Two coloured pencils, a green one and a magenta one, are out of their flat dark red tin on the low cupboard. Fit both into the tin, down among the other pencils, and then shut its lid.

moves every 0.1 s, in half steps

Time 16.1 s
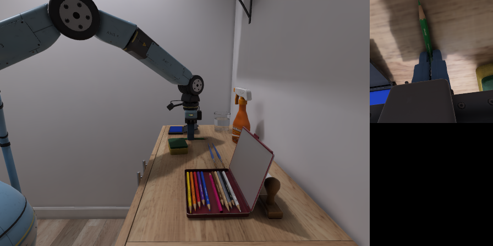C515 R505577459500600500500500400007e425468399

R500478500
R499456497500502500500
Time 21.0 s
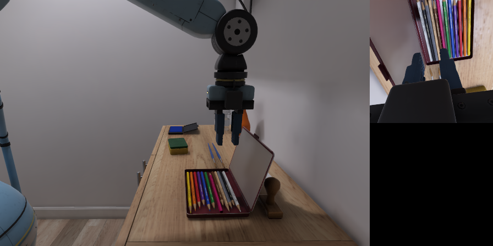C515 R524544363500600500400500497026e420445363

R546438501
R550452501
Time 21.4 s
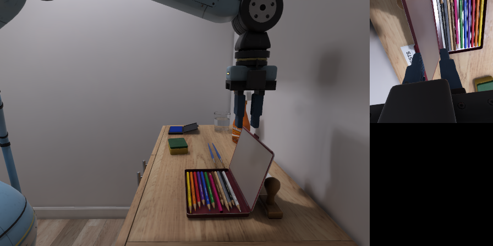C515 R535536363499600500400499497026e426452362

R538518501
R522530501
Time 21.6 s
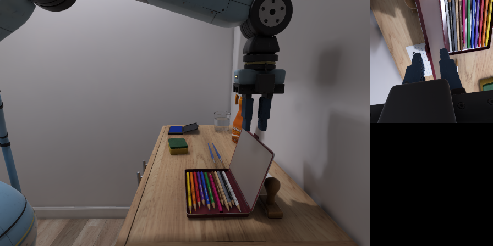C515 R539539363499600500400499497026e430457362

R504534500
R488530500
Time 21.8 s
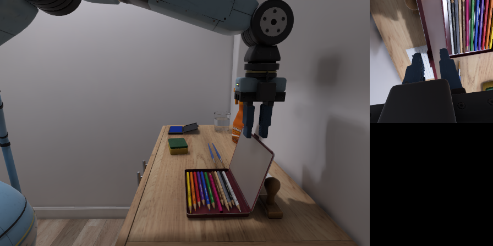C515 R539543363499600500400499497026e431459362

R472516500
R461502500
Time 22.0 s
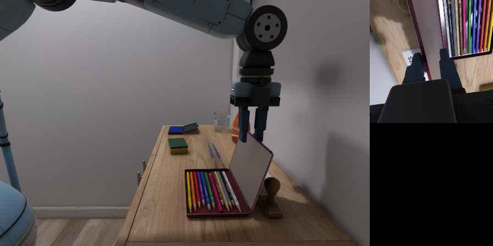C515 R536544363500600500400500497026e430457362

R453496501
R449498500
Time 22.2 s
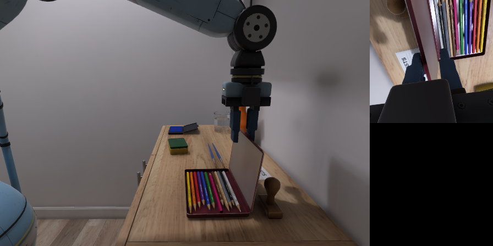C515 R531544363500600500400500497026e426452362

R447502499
R443508499
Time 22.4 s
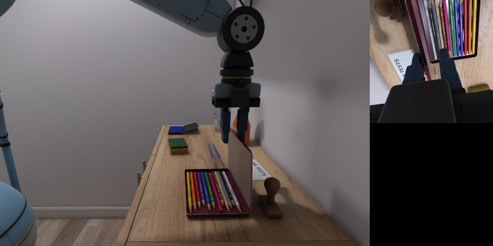C515 R525545362500600500400500497026e422447362

R440518500
R438524499
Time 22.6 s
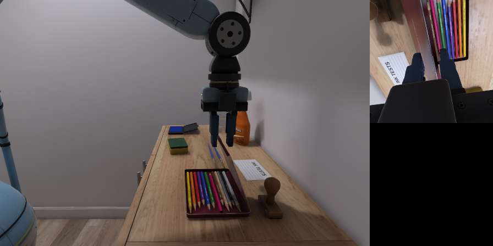C515 R518548363500600500400500497026e418443363

R439530497
R441536498
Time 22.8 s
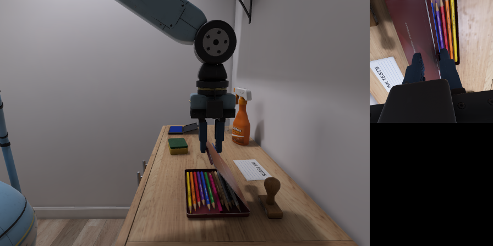C515 R512551362500600500400500497026e415440363

R447540499
R456544500
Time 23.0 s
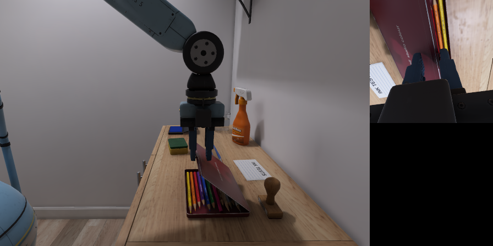C515 R507556362500600500400500497026e413438363

R465542501
R471540502
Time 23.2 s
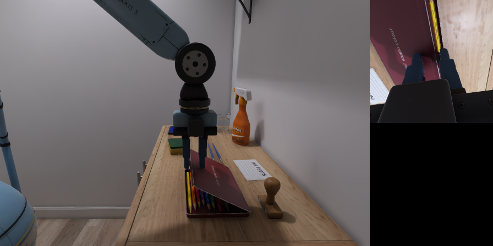C515 R503561362500600500400500497026e413438363

R478536501
R484532500
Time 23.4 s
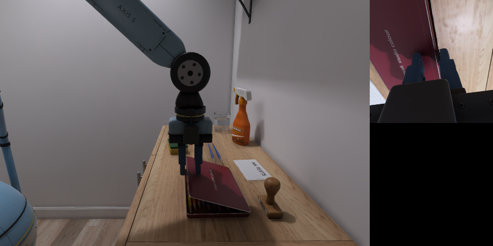C515 R501565362500600500400500497026e413438363

R487528499
R488526500
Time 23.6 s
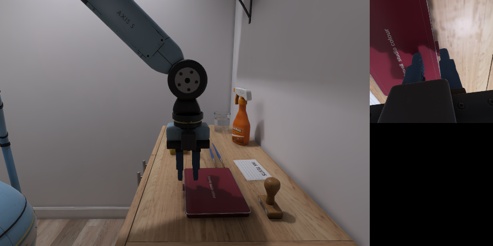C515 R500569362500600500400500497026e414439363

R493524500
R495520501
